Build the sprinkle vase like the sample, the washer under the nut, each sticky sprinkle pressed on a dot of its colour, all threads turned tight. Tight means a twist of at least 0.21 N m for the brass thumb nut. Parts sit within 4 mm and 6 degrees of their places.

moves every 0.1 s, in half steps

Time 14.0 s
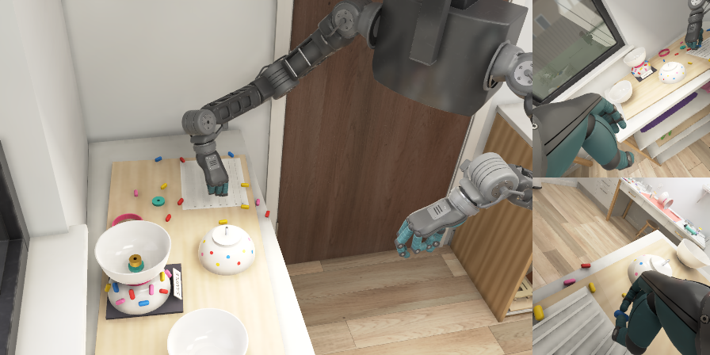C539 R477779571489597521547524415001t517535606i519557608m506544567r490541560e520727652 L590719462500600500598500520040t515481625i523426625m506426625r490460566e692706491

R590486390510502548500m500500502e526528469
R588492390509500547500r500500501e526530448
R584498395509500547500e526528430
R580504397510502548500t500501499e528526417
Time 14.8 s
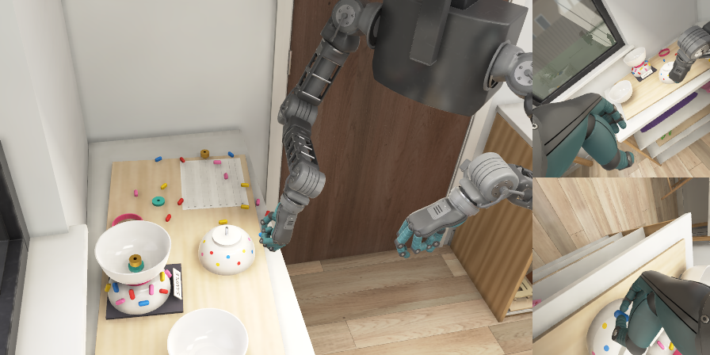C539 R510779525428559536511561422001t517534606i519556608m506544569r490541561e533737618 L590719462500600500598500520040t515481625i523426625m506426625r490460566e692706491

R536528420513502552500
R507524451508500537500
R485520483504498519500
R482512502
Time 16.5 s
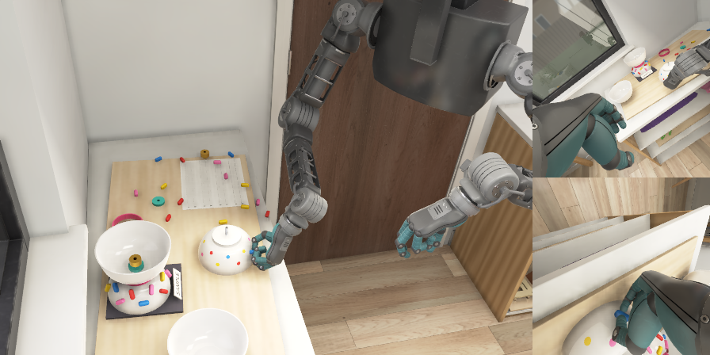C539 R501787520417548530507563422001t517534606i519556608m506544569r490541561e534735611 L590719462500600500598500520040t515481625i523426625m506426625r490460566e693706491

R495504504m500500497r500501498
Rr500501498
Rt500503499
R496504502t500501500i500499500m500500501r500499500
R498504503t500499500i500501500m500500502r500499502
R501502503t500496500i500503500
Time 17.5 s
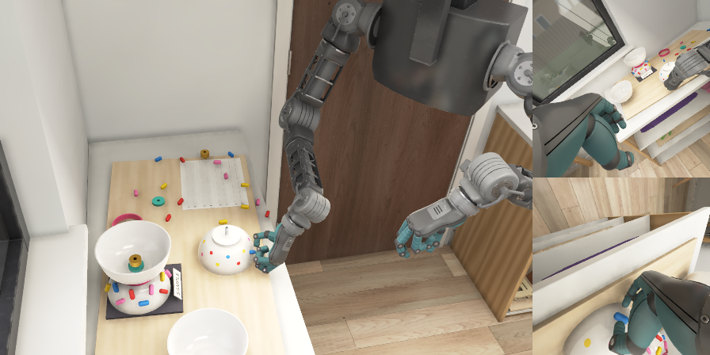C539 R503786519418547531507563423018t517524607i517570608m506544570r490541563e535735610 L590719462500600500598500520040t515481625i523426625m506426625r490460566e692706491

R520458502494506491500t500498500
R488438518484514481500m500500502r500500502
R450424538476522471500
R417428554472524466500
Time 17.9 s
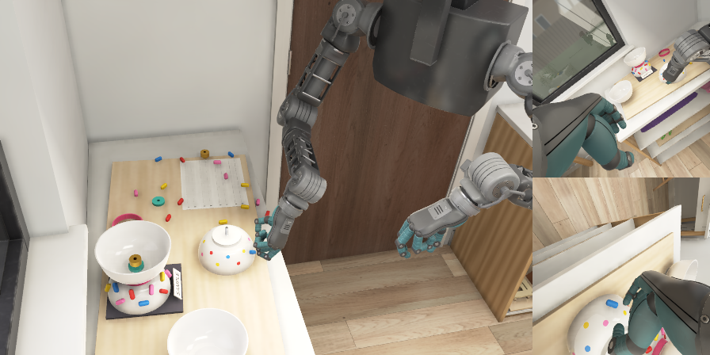C539 R504777522425559532508555417021t517522607i517572608m506544574r490540566e532735616 L590719462500600500598500520040t515481625i523426625m506426625r490460566e692706491

R400444560471524468500
R394462563473524469500
R389476562474522470500
R388488561476522471500
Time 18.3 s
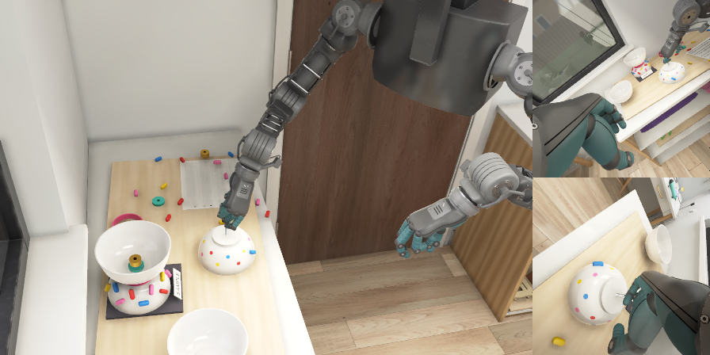C539 R480766536451583527502532405021t517522607i517572608m506544574r490540566e524733630 L590719462500600500598500520040t515481625i523426625m506426625r490460566e693706491

R386502563476522471500
R388514561474520470500
R390526560473520472500
R394540558475522473500
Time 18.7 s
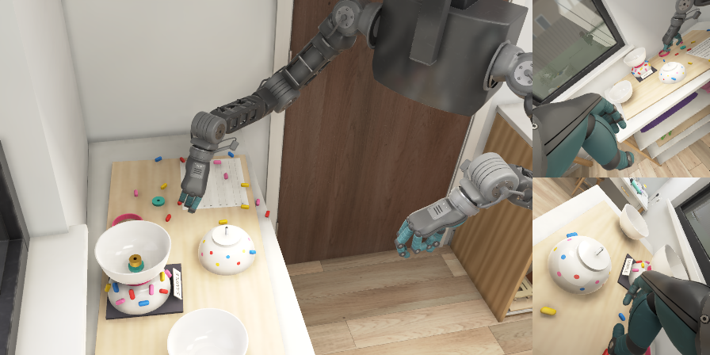C539 R456769549475596516491514401021t517522607i517572608m506544574r490540566e520730637 L590719462500600500598500520040t515481625i523426625m506426625r490460566e693706491

R401554556476522471500
R411568548477520474500
R426574541479518478500
R456564525486512485500
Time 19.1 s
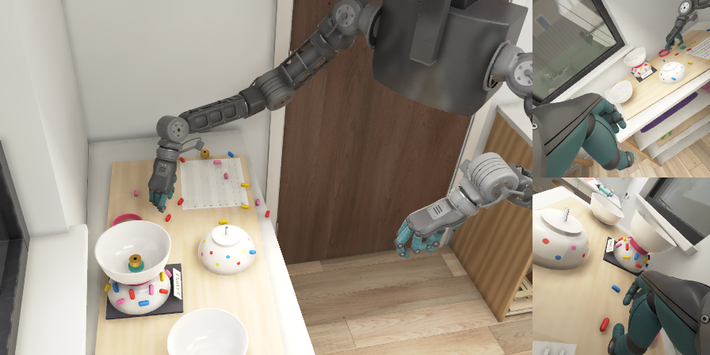C539 R438783560497600501478500403021t517522607i517572608m506544574r490540566e515726634 L590719462500600500598500520040t515481625i523426625m506426625r490460566e692706491

R482544509495504494500
R497522501
hold
hold
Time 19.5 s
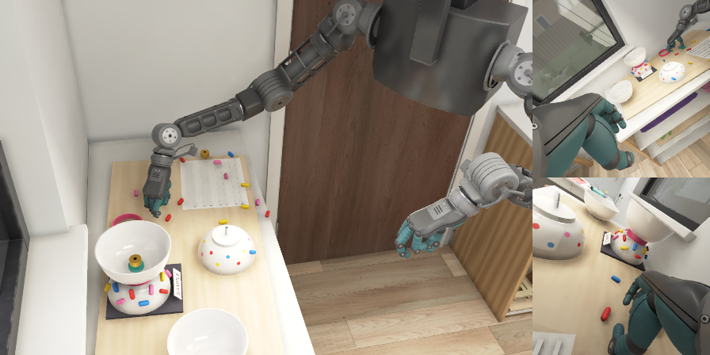C539 R436789561500600499476498403021t517522607i517572608m506544574r490540566e514725631 L590719462500600500598500520040t515481625i523426625m506426625r490460566e692706491

R512514496500502500500
R522526489
R524530490
R513526495
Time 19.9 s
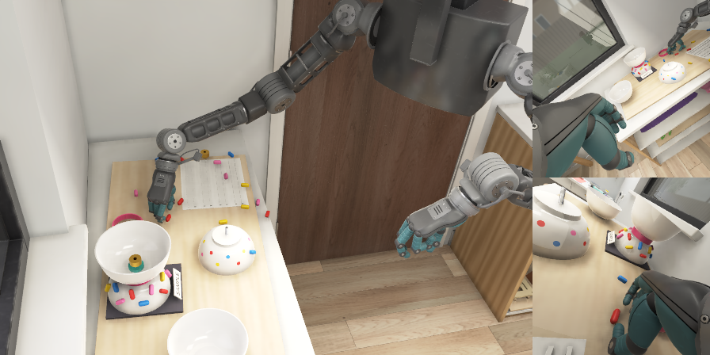C539 R439792559500600498475498403021t517522607i517572608m506544574r490540566e516727631 L590719462500600500598500520040t515481625i523426625m506426625r490460566e692706491

R504520498
R501514498
R500508500
R500504500
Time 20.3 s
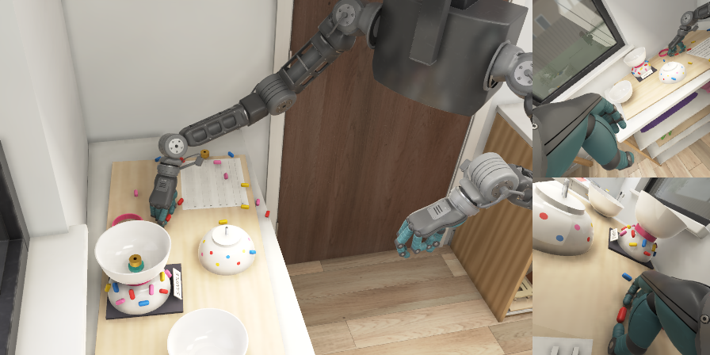C539 R440796559500600498475498403021t517522606i517572608m506544574r490540566e517728630 L590719462500600500598500520040t515481625i523426625m506426625r490460566e692706491

R500504500
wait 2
Rt500505500i500495500
R503502499
R503500499i500495500
R502498501i500495500
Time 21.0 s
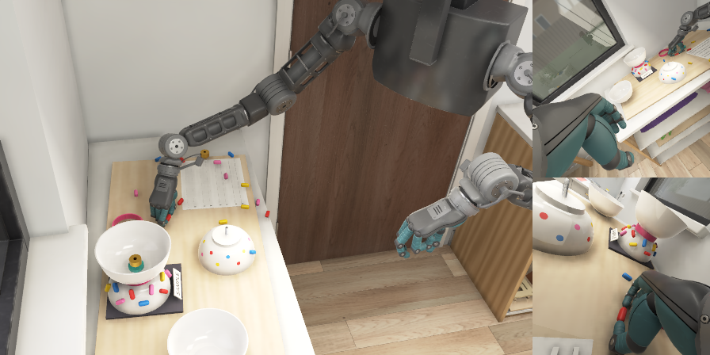C539 R440796559499600499475499403015t517525606i517567607m506544574r490540566e517728630 L590719462500600500598500520040t515481625i523426625m506426625r490460566e692706491

Rt500502500i500495500
R500496500i501495500
R500494500t500500499i500499499m500500499r500500499
R500494500m500500497r500500497
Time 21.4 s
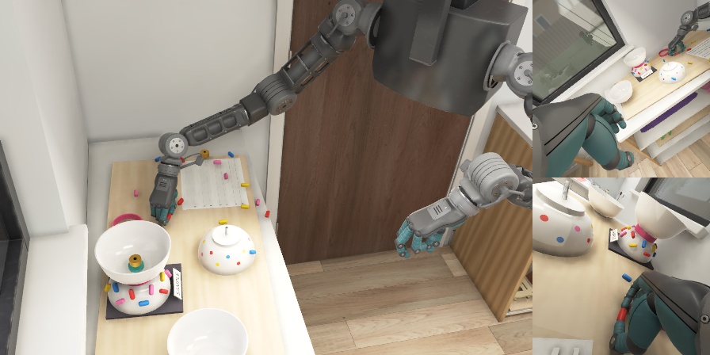C539 R440795559500600499475499403012t517526606i518564608m506544574r490540566e517728630 L590719462500600500598500520040t515481625i523426625m506426625r490460566e692706491

R500490500t501503499i501497499
R500488500m500500497r500500497
R500492500m500500497r500501498
Rr500501498
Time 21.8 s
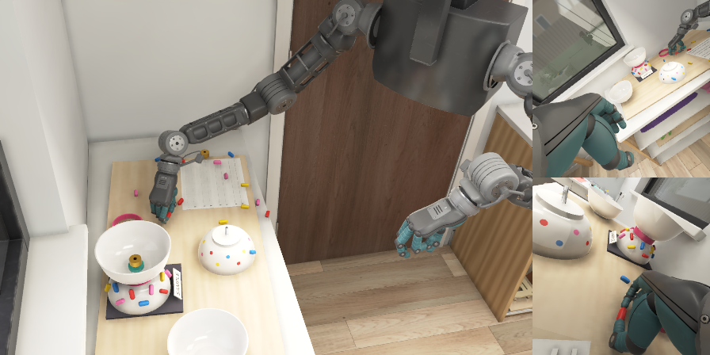C539 R440793559499600499475499403011t518528606i518564608m507544570r490540562e517728631 L590719462500600500598500520040t515481625i523426625m506426625r490460566e692706491

hold
Rt499501499i500496498
R500494500
R504472501497498501500
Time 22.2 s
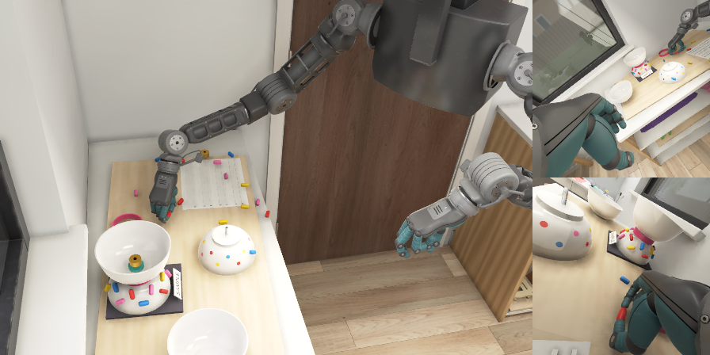C539 R440792559500600498475498403011t517528607i518564608m507544569r490541561e517728631 L590719462500600500598500520040t515481625i523426625m506426625r490460566e692706491

R513448502492494502500
R535430502478482504500
R558426501464470507500e543526551
R572438501458466508500
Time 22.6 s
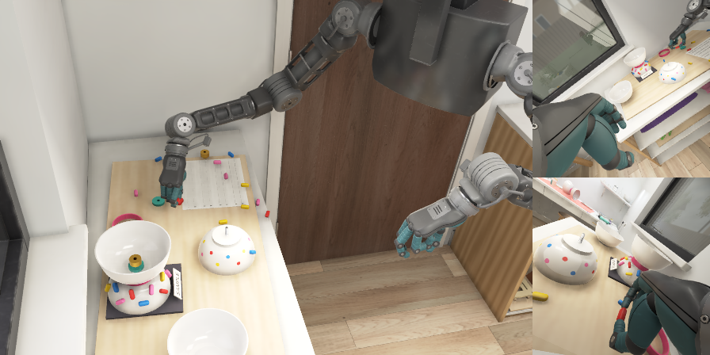C539 R449777558497598479491479403011t517527606i518564608m507544569r490541561e522731640 L590719462500600500598500520040t515481625i523426625m506426625r490460566e692706491

R577456497458466508500
R577470494458464508500
R576478492457464507500
R575488486457466507500
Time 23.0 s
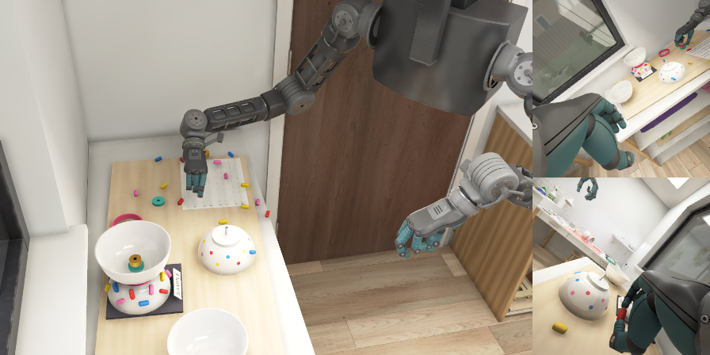C539 R466770555501586449517450415011t517527606i518564608m507544569r490541561e533737646 L590719462500600500598500520040t515481625i523426625m506426625r490460566e692706491

R574496481457466507500
R569512470458466508500
R559524460461468507500
R539526461472478505500
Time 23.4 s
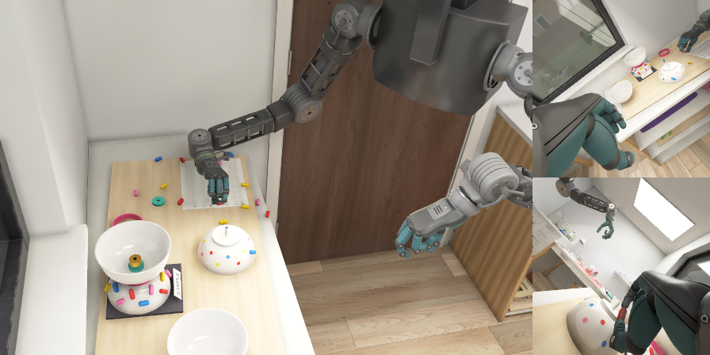C539 R480773548512568428538429440011t517527606i518564608m507544569r490541561e538740639 L590719462500600500598500520040t515481625i523426625m506426625r490460566e692706491

R518524471486488503500
R506514485
R501504496
hold
hold
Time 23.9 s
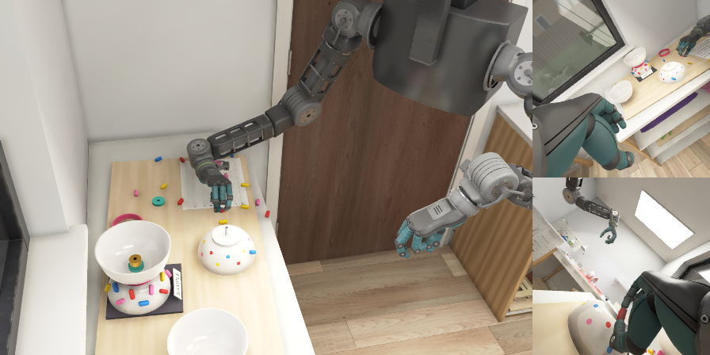C539 R482775545514565426540428444011t517527606i518564608m507544569r490541561e537740635 L590719462500600500598500520040t515481625i523426625m506426625r490460566e692706491

hold
R504512488502504501500
R508524478503508502500
R510528475503506502500
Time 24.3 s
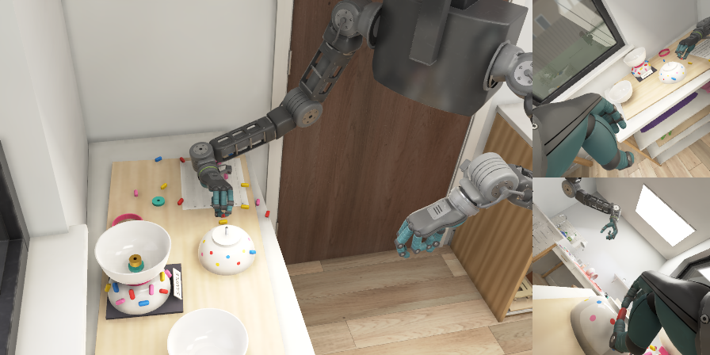C539 R482778542511566426539429442011t517527606i518564608m507544569r490541561e538740634 L590719462500600500598500520040t515481625i523426625m506426625r490460566e692706491

R505524479
R500518483
R500512486
R504510491
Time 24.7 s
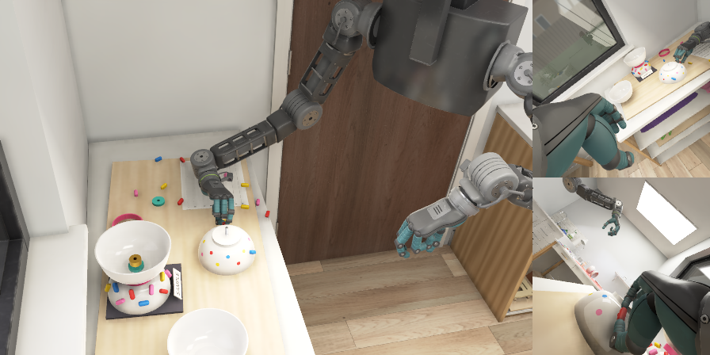C539 R483782538510567426539429441011t517528606i518564608m507544569r490541561e538740630 L590719462500600500598500520040t515481625i523426625m506426625r490460566e692706491

R503506495
hold
R502504497
hold
hold
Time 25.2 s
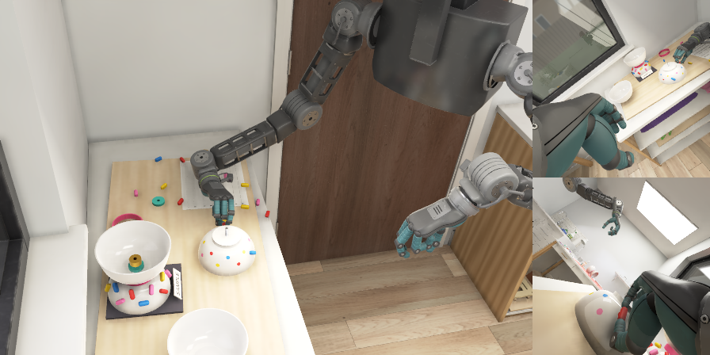C539 R483782538510567426539429441011t517528606i518565608m507544569r490541561e538740630 L590719462500600500598500520040t515481625i523426625m506426625r490460566e692706491

hold
R502502501i500497499
R501502503i500499500
R501500506t500499500i500501500
R500496507t500496501i500503500
R499490512t499494500i499505499
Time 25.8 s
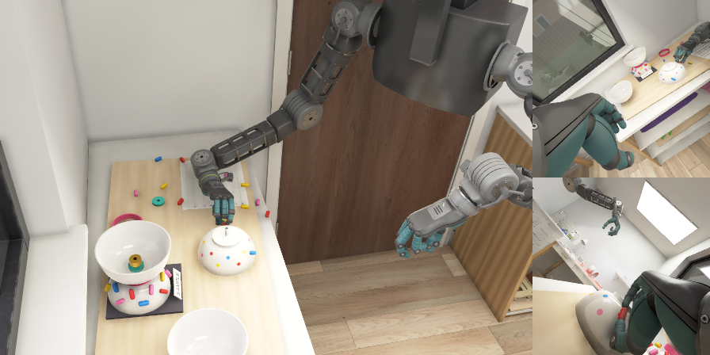C539 R483782538510567427539429441013t517527606i517567608m507544569r490541561e538740631 L590719462500600500598500520040t515481625i523426625m506426625r490460566e692706491

R500484517i499506499m500500503r500499502
R501476527503502499500m500500504r500499503
R504470539508506498500i500502500m500500504r500499504
R516470555519516496500r500500503
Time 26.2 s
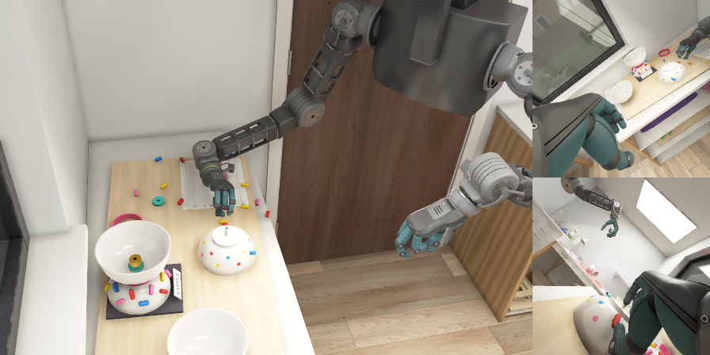C539 R483777544509569428537431438021t516522606i517572607m507544572r490540564e541741637 L590719462500600500598500520040t515481625i523426625m506426625r490460566e692706491

R533474562530524492500t501500501m500500502
R547484559537530489500
R550496551540532491500
R553506544540532491500
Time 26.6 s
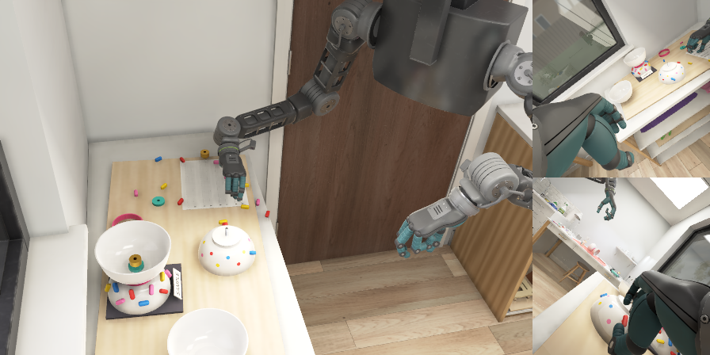C539 R492774558500586448518449416021t517522607i517572607m507544574r490540566e555742656 L590719462500600500598500520040t515481625i523426625m506426625r490460566e692706491

R553514539540532491500
R554522535541534490500e558492532
R551532532541534490500e555496516
R547548527541534490500e536494515
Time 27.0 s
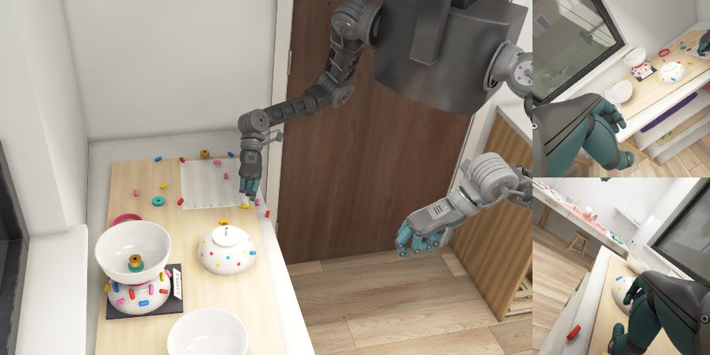C539 R503780567498597477493477403021t517522607i517572607m507544574r490540566e567740664 L590719462500600500598500520040t515481625i523426625m506426625r490460566e692706491

R540558523540532491500e514494515
R524552514528522495500e496494512
R510542507514510497500e494498505
R502524504
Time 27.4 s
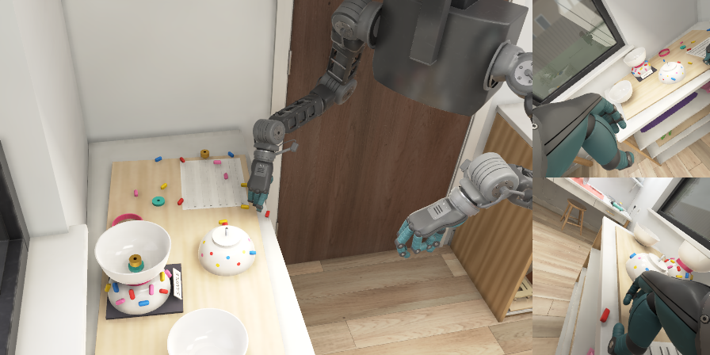C539 R509791571500600498476498403021t517522607i517572607m507544574r490540566e568739666 L590719462500600500598500520040t515481625i523426625m506426625r490460566e692706491

hold
hold
hold
R510512490
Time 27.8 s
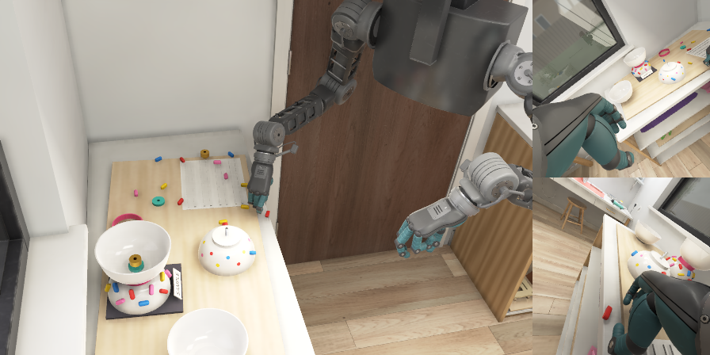C539 R509792571500600498476498403021t517522607i517572607m507544574r490540566e568739666 L590719462500600500598500520040t515481625i523426625m506426625r490460566e692706491

R519526484499498502500
R519530484
R513528492
R505522496
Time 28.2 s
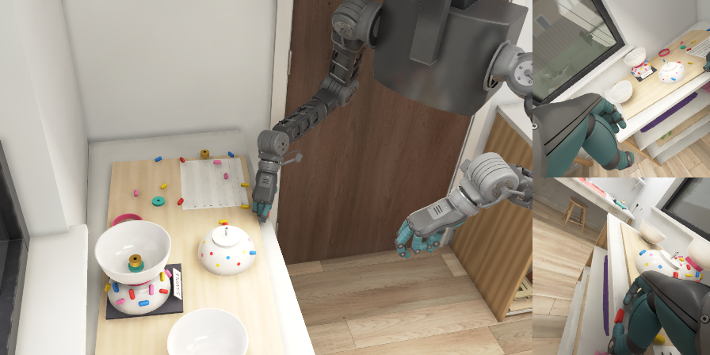C539 R513798568499600498477498403021t517522607i517572607m507544574r490540566e570739665 L590719462500600500598500520040t515481625i523426625m506426625r490460566e692706491

R501514498
R500508500
R499504502
hold
R500504500t499500500
hold
Ri500499500
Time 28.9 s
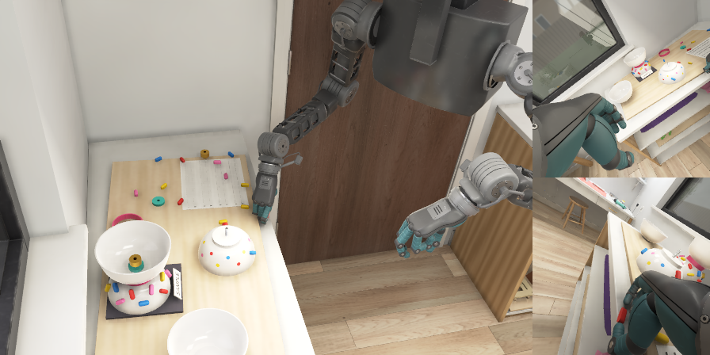C539 R513799568499600498477498403021t517522606i517572607m507544574r490540566e570740664 L590719462500600500598500520040t515481625i523426625m506426625r490460566e692706491

Rt500505501i500495501
hold
R500502500i500495500
Ri500495500
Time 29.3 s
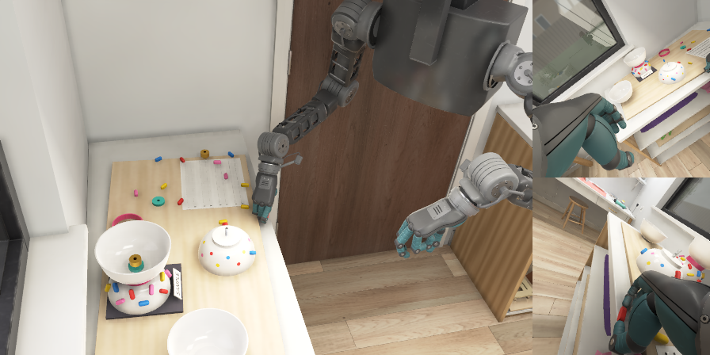C539 R513799568499600498477498403014t517526606i517567608m507544574r490540566e570740664 L590719462500600500598500520040t515481625i523426625m506426625r490460566e692706491

Ri501495500
R500502500t501502500i501495500
Rt500499500i500499500
Rt500502499i500498499m500500498r500500498
Rm500500497r500500497
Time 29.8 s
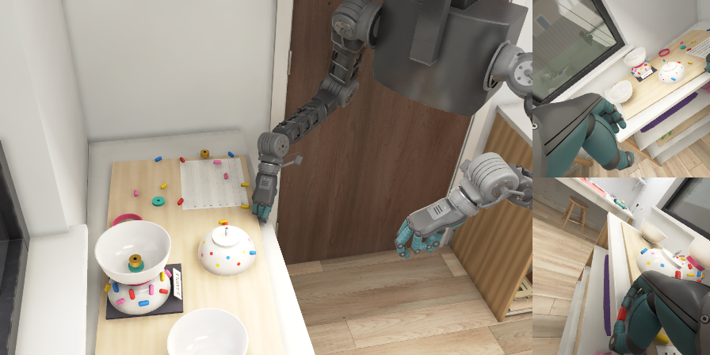C539 R513799568499600498477498403012t517526606i518564608m507544573r490540565e570740664 L590719462500600500598500520040t515481625i523426625m506426625r490460566e692706491

Rt500504499i500497499m500500497r500500497
R500498500m500500497r500500497
R500494500
R499486502m500500497r500501497
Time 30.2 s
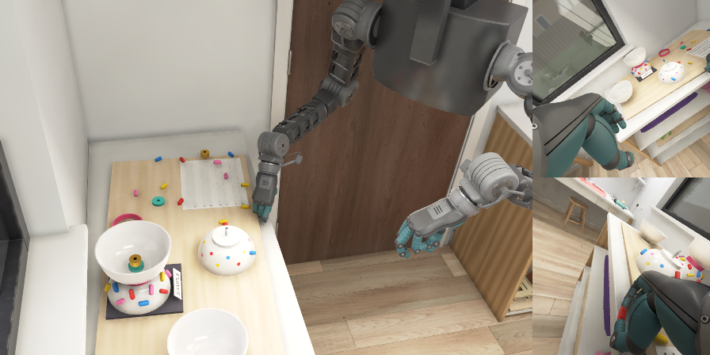C539 R513798568499600498477498403011t517528606i518564608m507544570r490540561e570740664 L590719462500600500598500520040t515481625i523426625m506426625r490460566e692706491

R499478502
R500474500t500501499i501496498m500500497
R500474500
R502482501
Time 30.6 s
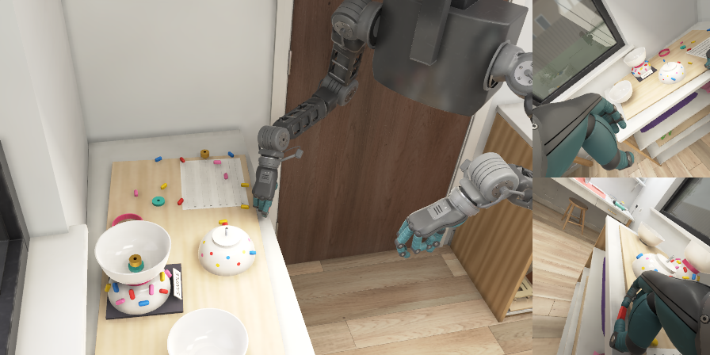C539 R513793568499600498477498403011t517528606i518564608m507544567r490541559e570739665 L590719462500600500598500520040t515481625i523426625m506426625r490460566e692706491

hold
hold
hold
R492474497501500503500
R480448494503500509500
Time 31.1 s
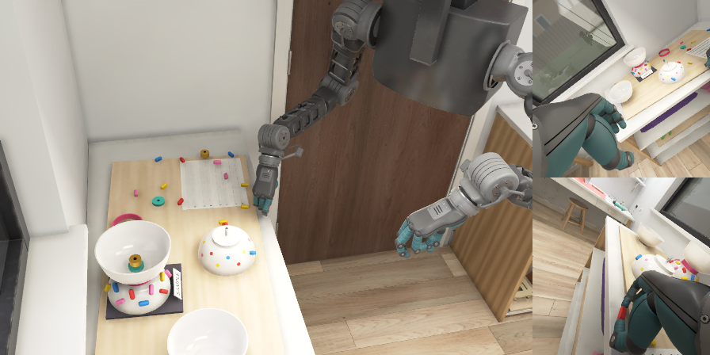C539 R513791568499600498477498403011t517528606i518564608m507544566r490541559e570739665 L590719462500600500598500520040t515481625i523426625m506426625r490460566e692706491

R449436482507502525500e478510475
R417440472512504540500e466516457
R396454465514504546500e456518448
R387474463515506549500
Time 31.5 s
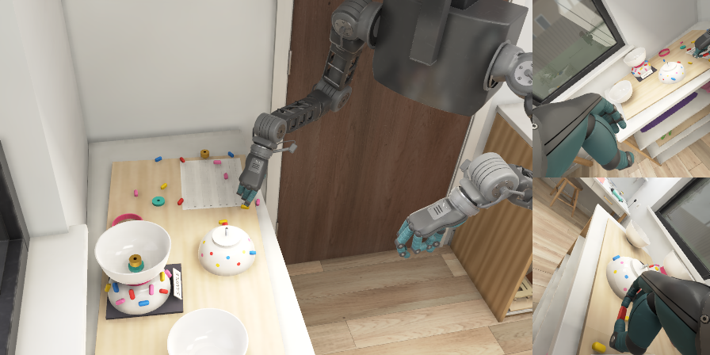C539 R499779564478597504476499403011t517528606i518564608m507544566r490541559e563742658 L590719462500600500598500520040t515481625i523426625m506426625r490460566e692706491

R382492463515506549500
R384506461514504551500
R384518461515504552500
R388532464515506552500
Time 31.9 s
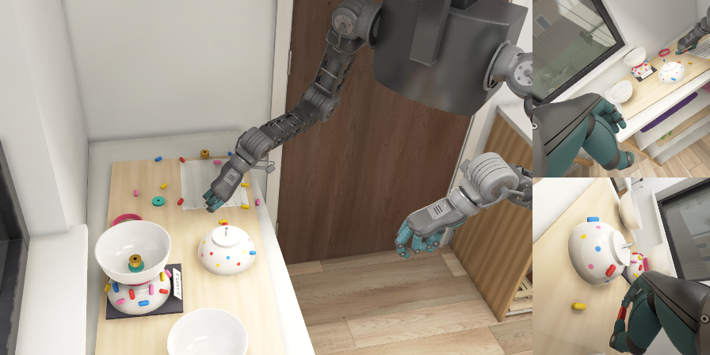C539 R468778555441578518472500404011t517528606i518564608m507544566r490541559e553744645 L590719462500600500598500520040t515481625i523426625m506426625r490460566e692706491

R408548468514506546500e470498445
R429558476510504538500e474496453
R459552486507500525500e484498470
R488542492503498509500e488498489
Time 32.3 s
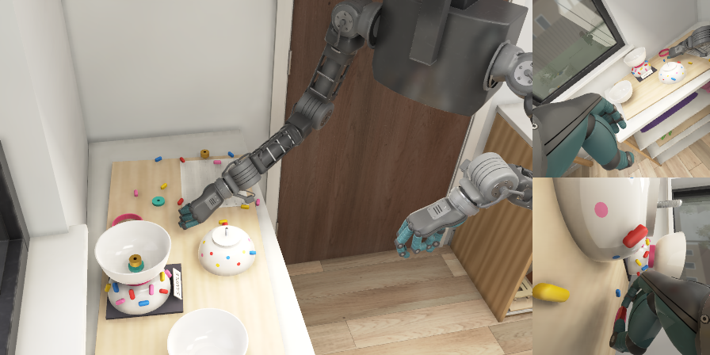C539 R452787550422557526469500405011t517528606i518564608m507544566r490541559e547743634 L590719462500600500598500520040t515481625i523426625m506426625r490460566e692706491

R498524499e490498500
R499508502499500502500e496498502
hold
hold
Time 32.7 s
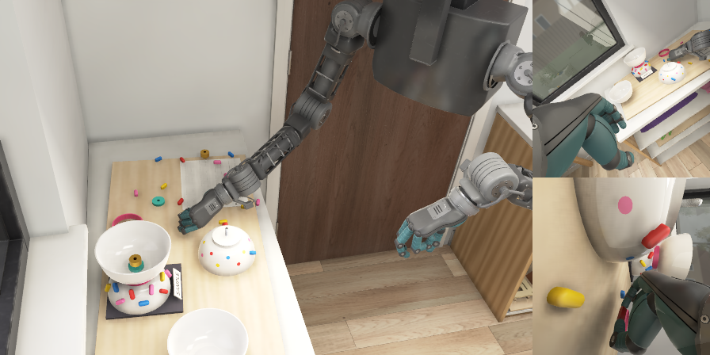C539 R451790550421556525469500405011t517528606i518564608m507544566r490541559e546743634 L590719462500600500598500520040t515481625i523426625m506426625r490460566e692706491

R502502501
hold
hold
R499500502
hold
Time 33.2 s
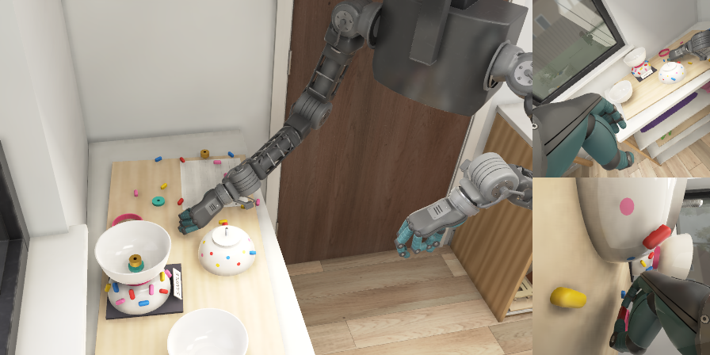C539 R452790550421556525469500405011t517528606i518564608m507544566r490541559e546743634 L590719462500600500598500520040t515481625i523426625m506426625r490460566e692706491

hold
hold
R500502500
R500506500
R502510501
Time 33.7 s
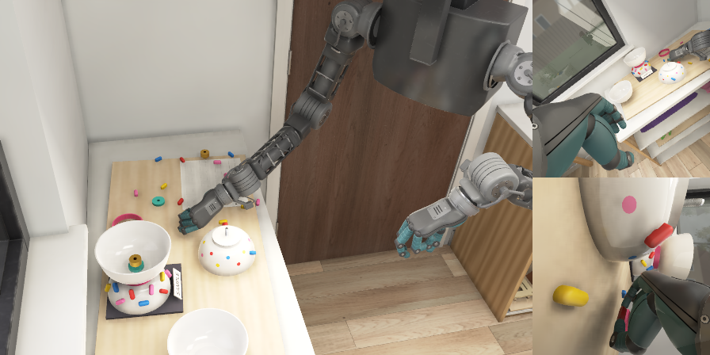C539 R451791550421556525469500405011t517528606i518564608m507544566r490541559e546743634 L590719462500600500598500520040t515481625i523426625m506426625r490460566e692706491

R502510501500502500500
R500510500
R498508499
R500506500
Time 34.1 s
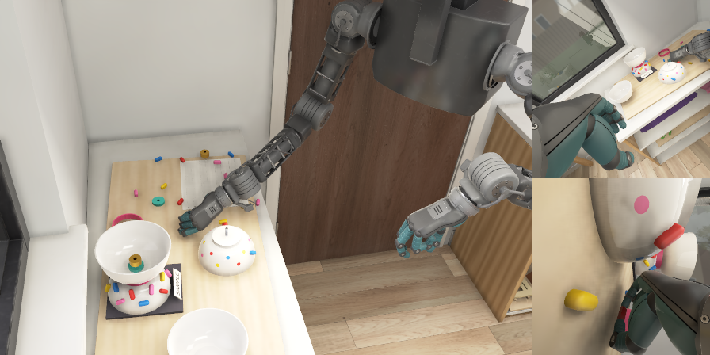C539 R451793550421556526469500405011t517528606i518564608m507544566r490541559e547743633 L590719462500600500598500520040t515481625i523426625m506426625r490460566e692706491

hold
hold
hold
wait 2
R500498500
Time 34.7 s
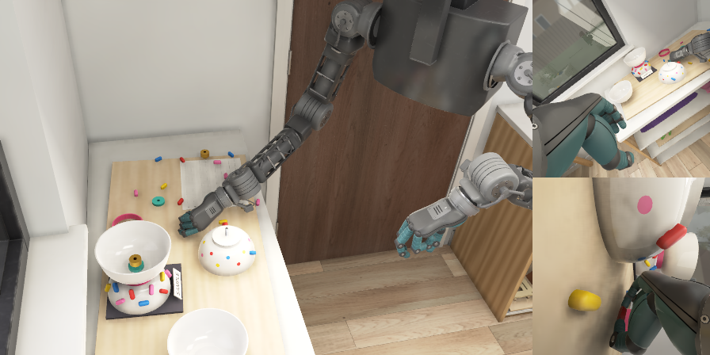C539 R452793551421556526469500405011t517528606i518564608m507544566r490541559e547743633 L590719462500600500598500520040t515481625i523426625m506426625r490460566e692706491

hold
hold
hold
Ri500498500
Rt500499500i500501500
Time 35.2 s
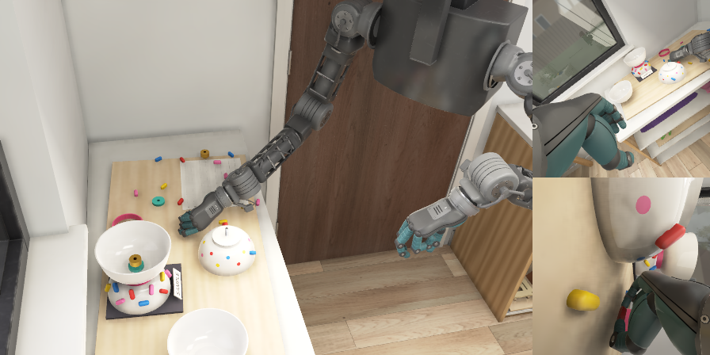C539 R452793551421556526469500405011t517528606i518564608m507544566r490541559e547743633 L590719462500600500598500520040t515481625i523426625m506426625r490460566e692706491

Rt500497500i500503500
Rt500495501i500504499
Rt499491501i499509499m500500503r500499502
Rt499495500i499507500m500500505r500499504
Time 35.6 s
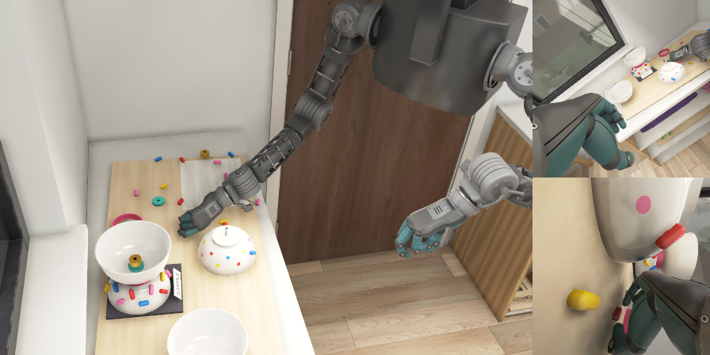C539 R451793551421556526469500405019t517522607i517570607m507544567r490541560e547743633 L590719462500600500598500520040t515481625i523426625m506426625r490460566e692706491

Ri499504500m500500506r500499505
Rr500500504
R500496500m500500503
R501490498
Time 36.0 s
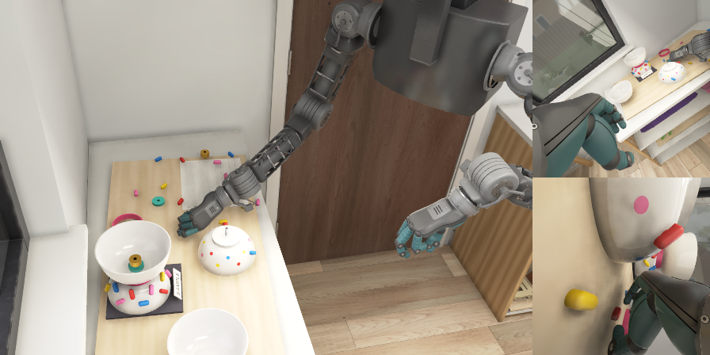C539 R451793551421556526469500405023t516520607i517574608m507543573r490540565e547743633 L590719462500600500598500520040t515481625i523426625m506426625r490460566e692706491

R507464500r500500501
R518434502
R517442504
R508474503
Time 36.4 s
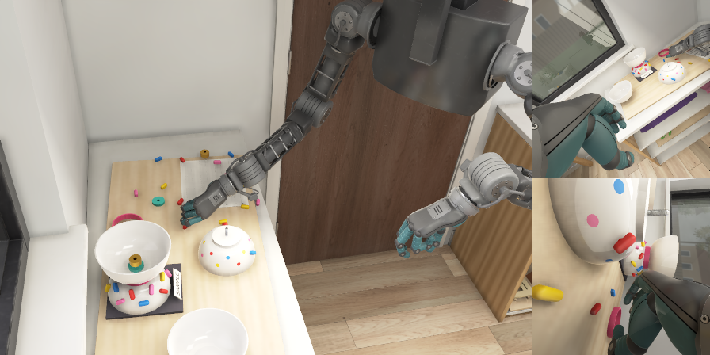C539 R454782551421556526469500405023t516520607i516574608m507543574r490540566e547743637 L590719462500600500598500520040t515481625i523426625m506426625r490460566e692706491

hold
hold
R497478505501502496500t500502500i500498500
R493458514502504489500t500503499r500500499
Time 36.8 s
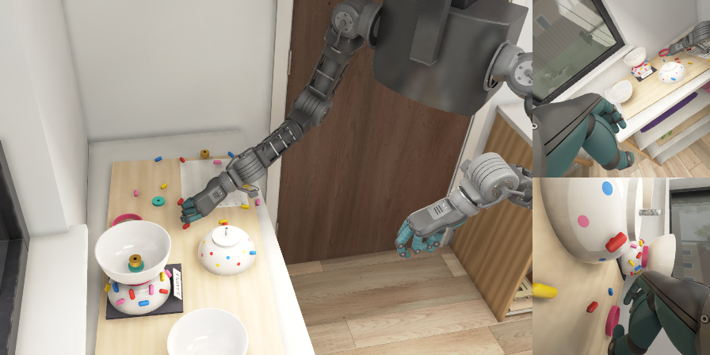C539 R454780551422557527468500405023t516520607i516573608m507543574r490540566e547743638 L590719462500600500598500520040t515481625i523426625m506426625r490460566e692706491

R481452531504508473500t500501500i500499500r500500501
R473456547505514457500r500500501
R467462562506516449500
R462472573503518446500
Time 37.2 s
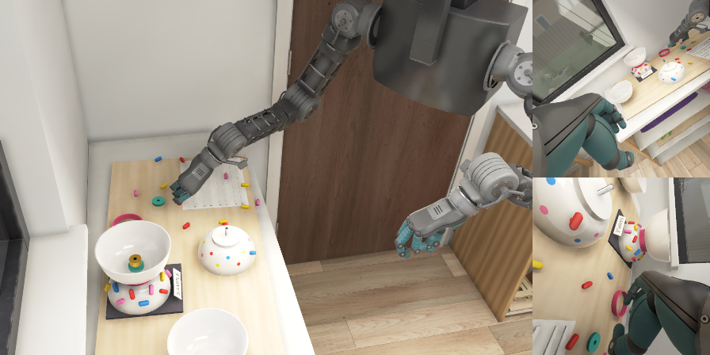C539 R449771564448577536461516410021t516521607i517572608m507543574r490540567e537740640 L590719462500600500598500520040t515481625i523426625m506426625r490460566e692706491

R457482587500520447500r500500499
R452490601497522447500
R445498615494522449500
R442504623487524455500t500501500
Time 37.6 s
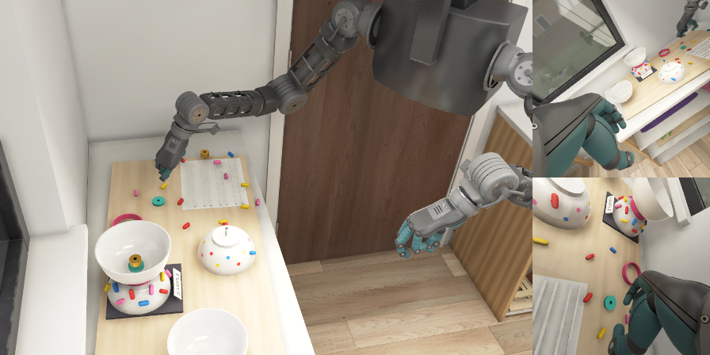C539 R439770587487591539455529416021t516521607i517572608m507543574r490540566e526734641 L590719462500600500598500520040t515481625i523426625m506426625r490460566e693706491

R443512628482524466500
R446518628480524476500
R448528629475524487500
R449534627470526498500
